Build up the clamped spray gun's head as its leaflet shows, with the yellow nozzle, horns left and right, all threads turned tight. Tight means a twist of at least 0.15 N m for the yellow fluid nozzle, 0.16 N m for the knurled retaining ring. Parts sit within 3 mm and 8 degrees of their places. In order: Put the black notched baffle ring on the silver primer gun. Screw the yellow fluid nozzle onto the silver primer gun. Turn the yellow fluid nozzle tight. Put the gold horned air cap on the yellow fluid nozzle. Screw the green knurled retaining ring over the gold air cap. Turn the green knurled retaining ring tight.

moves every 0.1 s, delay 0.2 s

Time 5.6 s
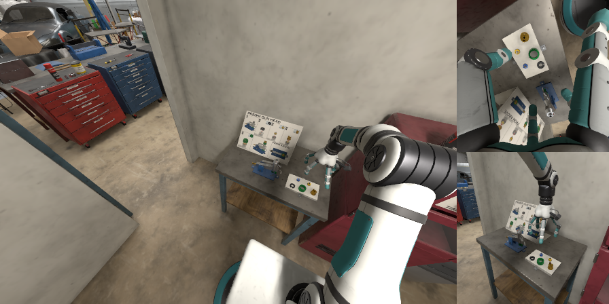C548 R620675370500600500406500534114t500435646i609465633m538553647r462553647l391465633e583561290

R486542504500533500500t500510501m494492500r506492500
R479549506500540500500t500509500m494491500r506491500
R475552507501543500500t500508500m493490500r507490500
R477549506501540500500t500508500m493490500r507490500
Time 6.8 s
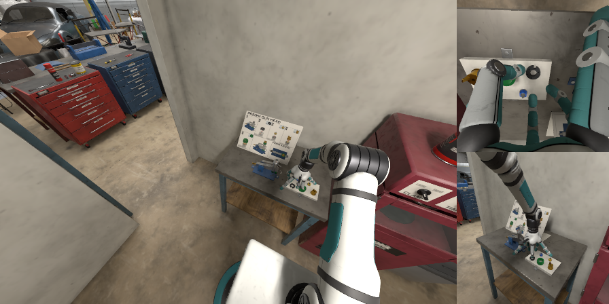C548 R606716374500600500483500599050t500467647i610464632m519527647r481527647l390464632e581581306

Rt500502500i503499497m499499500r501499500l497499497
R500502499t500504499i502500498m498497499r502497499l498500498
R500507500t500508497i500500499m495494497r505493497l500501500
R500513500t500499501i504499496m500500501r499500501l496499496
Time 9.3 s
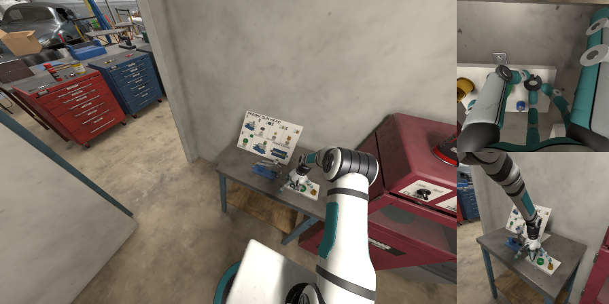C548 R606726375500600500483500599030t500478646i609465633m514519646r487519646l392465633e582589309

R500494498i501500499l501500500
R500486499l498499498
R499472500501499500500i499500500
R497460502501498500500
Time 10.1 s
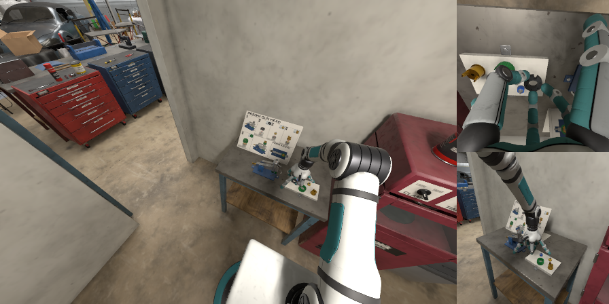C548 R604710376500600501480500598030t500478646i604466636m514519646r486519646l396466637e580578304

R479452518500494500500
R476454520500494500500
R473457522500494500500
R470463525500494500500
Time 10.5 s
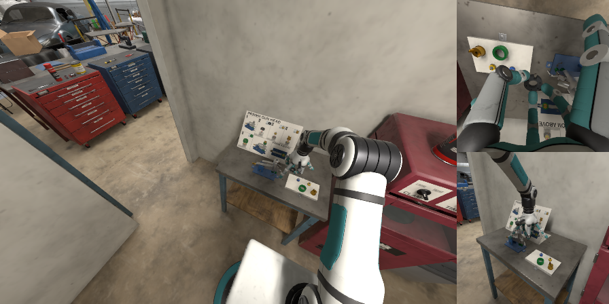C548 R595686384500600501470500595030t500478646i604466636m514519646r486519646l396466637e572568300

R469477526500495501500
R471492524500495501500
R479503518500496500500
R487507510500498500500
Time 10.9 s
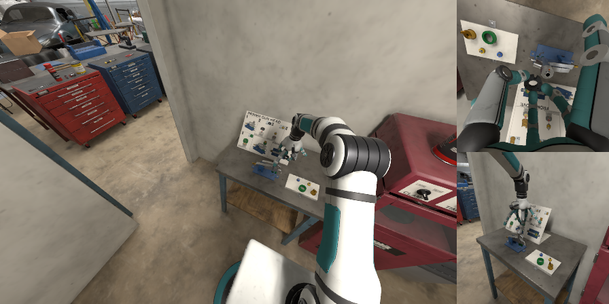C548 R582673395500600500462500593030t500478646i604466636m514519646r486519646l396466636e566571303

R494505503
hold
hold
hold
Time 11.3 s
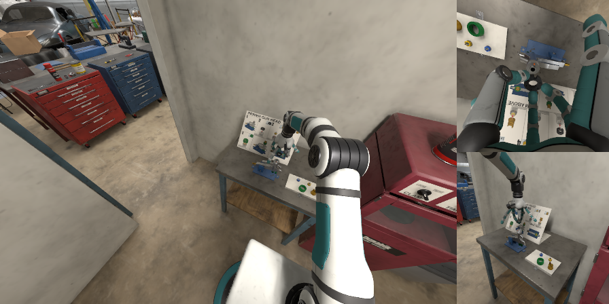C548 R577675399500600500460500592030t500478646i604466636m514519646r486519646l396466636e565574305

R501504499
R501508499
R502513498
R502516498
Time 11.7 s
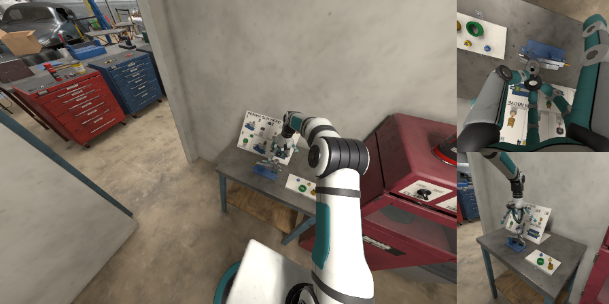C548 R577677400500600500460500592030t500478646i604466636m514519646r486519646l396466636e565575306

R501517498
R500516498
R500513498
R500509498
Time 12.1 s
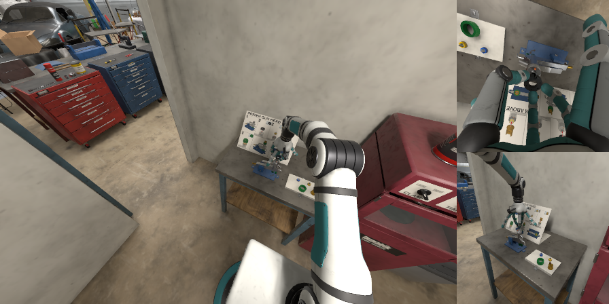C548 R577684400500600500460500592030t500478646i604466636m514519646r486519646l396466636e565578308

R500506499
R500505499
R501503499
R501502498
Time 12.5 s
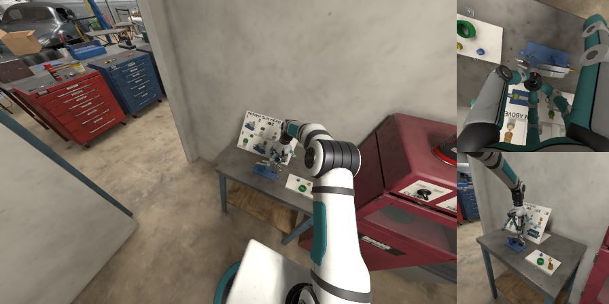C548 R577688399500600500460500592030t500478646i604466636m514519646r486519646l396466636e565580309

R501501498
R500501498
hold
hold
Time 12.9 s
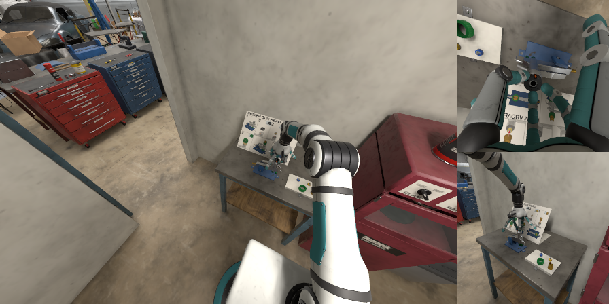C548 R577690399500600500460500592030t500478646i604466636m514519646r486519646l396466636e565580309

hold
Rt500501500m499499500r501499500l498500499
Rt500499500m500499500r500499500l499500500
Rm500501500r500501500
Rm501501500r499501500
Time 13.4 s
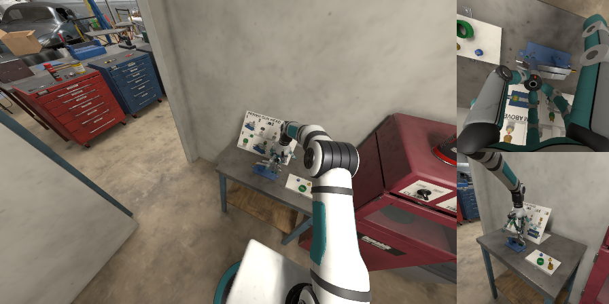C548 R577690399500600500460500592031t500477647i604466636m514519646r486519646l395466636e565580309

Rt500499500
Rm501502500r499502500
Rt500495500m503504500r497504500
Rt500493500i505499497m503505500r497505500l495498496
Ri507498495r497504500
Ri507498495
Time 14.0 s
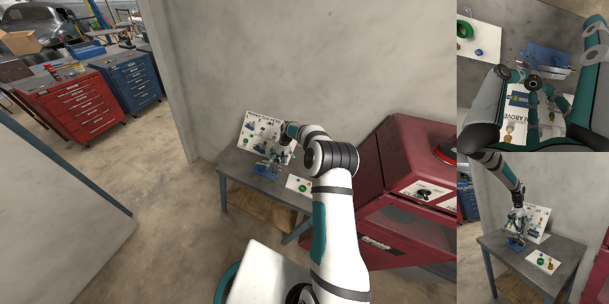C548 R577690399500600500460500592040t500472647i605466636m517523647r484523646l396466637e565580309

Ri504499496l496499496
Rl496499496
Ri502499498
Ri502499498
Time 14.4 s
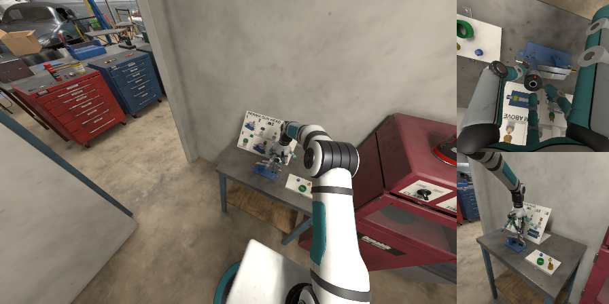C548 R577690399500600500460500592046t500469647i610464632m518525647r482525647l393465634e565580309

hold
Ri502499498
hold
R501495499
R501489499
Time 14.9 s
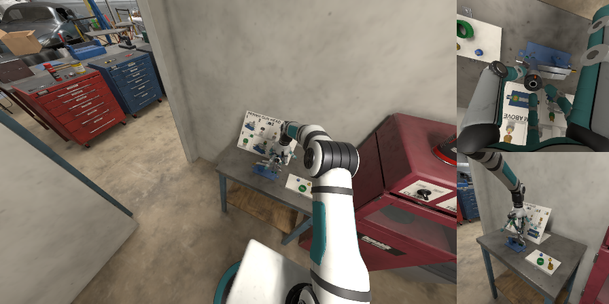C548 R577690399500600500460500592046t500469647i612464630m518525647r482525647l393465634e565580309

R509484495500499500500
R524482489500497500500
R539485484500495500500
R550495479500493500500
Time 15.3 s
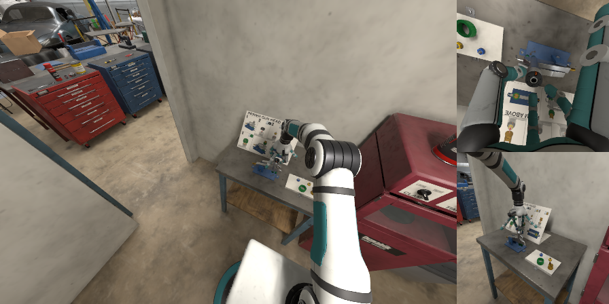C548 R578686399500600500459500591046t500469647i613463629m518525647r482525647l393465634e566578308

R554506478500493500500t500504500m498497500r502497500l494498495
R553516478500493500500t500505500m497496500r503496500
R550523479500493500500t500505500m497496500
R549528480500493500500t500505500m497496500r503496500
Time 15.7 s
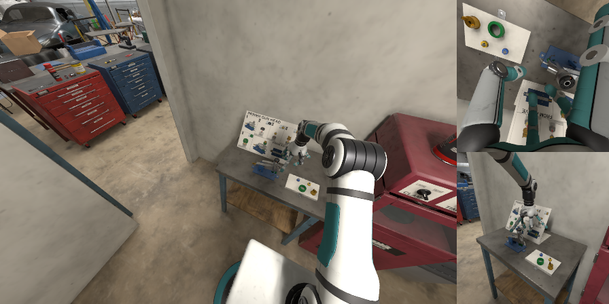C548 R598684392500600500451500587045t500469647i613463629m518525647r482525647l392465634e575575304

R547530481500493499500t500503499i499501501m499497499r501498499l499500499
R546533481500493499500t500501500i500501500m500499500r500499500l498500498
R540534483500494499500t500502499m499499499r501499499
R532534486501495500500t500502499i498501502m499498499r501498499l500500499
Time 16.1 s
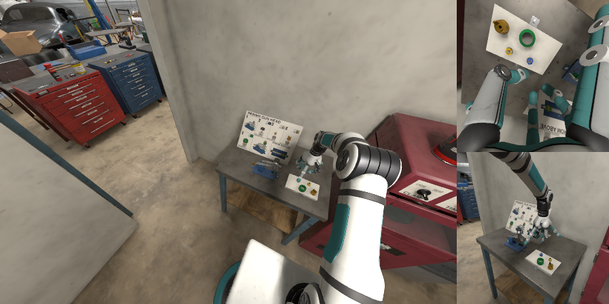C548 R619696384499600500442500581033t500476647i612463629m514520647r485520647l389464631e585580303

R521531490501496500500t500499500i501499499m500501500r500501500l498499497
R512525494500497499500t500501500i498500501m499499500r501499500l498499498
R505516497500498499500t500501500i497501503l498499499
Ri495501504l499500499
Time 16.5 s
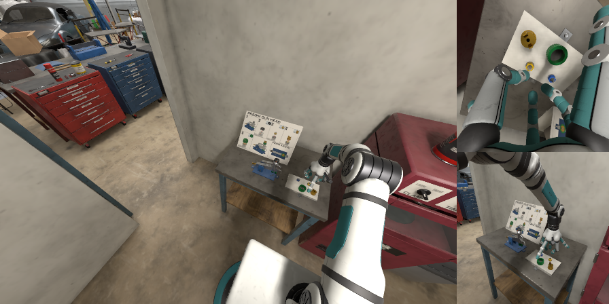C548 R633712378499600500435499576031t500477646i612464630m514519646r486519646l392465633e594591305

R500500499i495502504l501500500
Rt500499501i503499497m500500501r500500501l496499496
hold
hold
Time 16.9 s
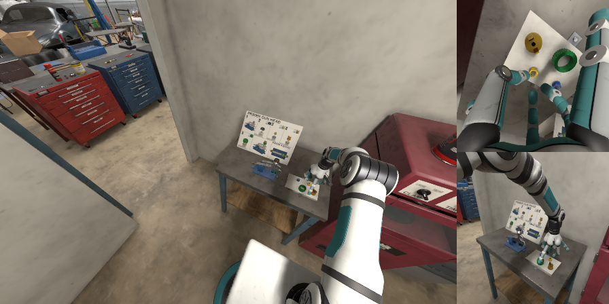C548 R634715378500600500434500575029t500478646i607465634m513518646r487519646l391465633e595593305

R500504498
R500510498
R500516499
R500517499
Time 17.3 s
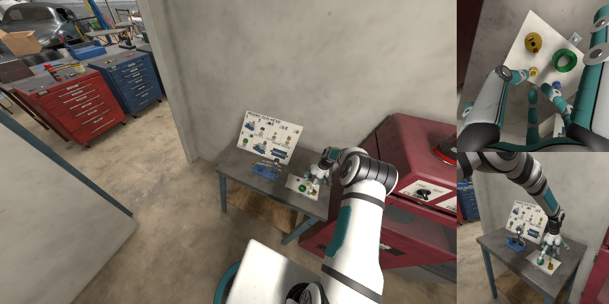C548 R634716378500600500434500575030t500477647i612464630m513519647r486519647l387464629e595593305

R500516498
R500511499t500502500m499498500r501498500
R500507499t500505500m497495500r503495500
R500503499t500505500
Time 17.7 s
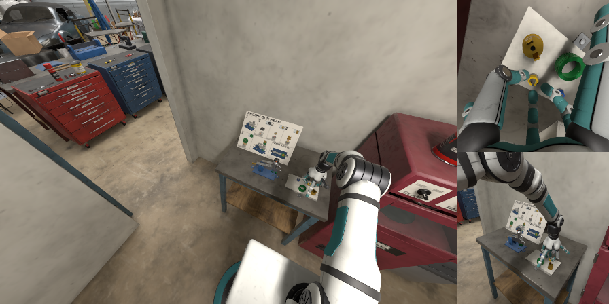C548 R634724378500600500434500575030t500477647i612463629m513519647r486519647l387464629e596598306

Rt500505500m496495500r503495500
Rt500505500m496495500r504495500
Rt500505500m496495500r504495500
Rt500500499m499499499r504495499
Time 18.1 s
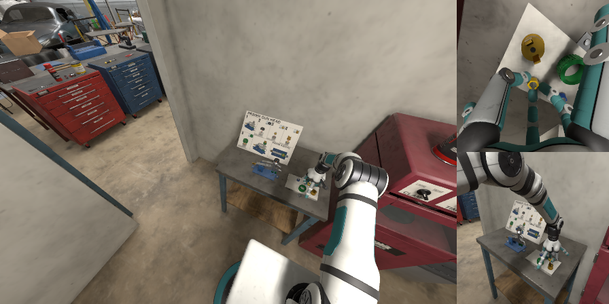C548 R634726378500600500434500575020t500482647i612463629m511514647r489515647l387464629e596600307

Rt500503498m498497498r502498498
Rt500507496i498501502m496494496r503496496l502500502
Rt500511495i494502505m495493496r504495496l505501504
Rt500508496r503496497l506502505
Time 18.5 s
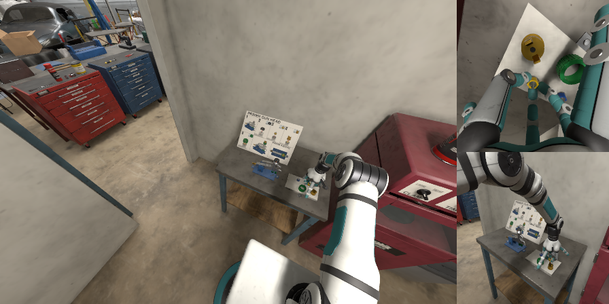C548 R634726378500600500434500575016t500482647i612463629m509513647r492511648l387464629e596600307

Ri494502505l506502505
R500493499i494502505l506502505
R500485499500499500500i494502505l506502505
R498471500500493500500i494502504l506502504
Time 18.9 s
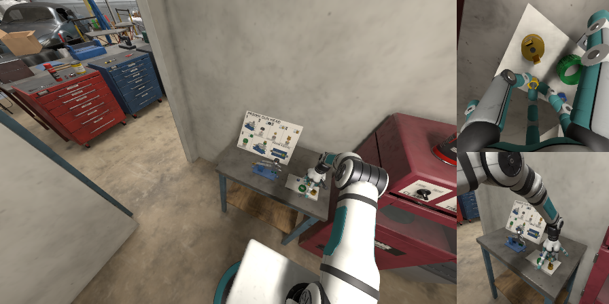C548 R634726378500600500434500575014t500484647i607465634m509513647r491511647l392465633e596600307

R494460501500486500500i494502504m497493497l506502504
R485452504500474500500i493502504l506502504
R477451507500463500500i493502504l507502504
R468455512500458500500i494502503m496493496l507502504
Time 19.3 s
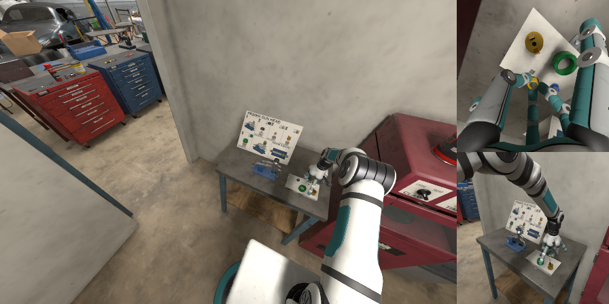C548 R633715378500600500427500568014t500484647i600468639m509513647r491511646l400467639e594592305

R463460513500457500500t500508496i494502503m495492495r504495497l507502504
R460463515500457500500t500509496m495491495r504494497l505502503
R459465515500457500500t500510495i497501502
R457468516500457501500m495491495l502501501
